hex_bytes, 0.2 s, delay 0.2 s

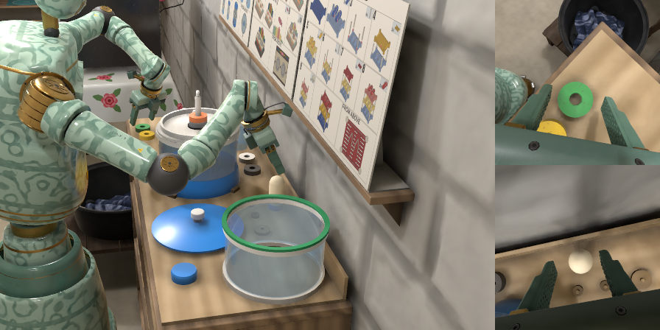R 88 709 1471, 41 90 11, 23 1 -97, 56. L -336 797 1982, -29 91 31, 73 1 68, 65. Base. Camera 848, 1 44 90, 100 -2 0

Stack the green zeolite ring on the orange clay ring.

8008008008008008007DC7D980585380080080068F800800800
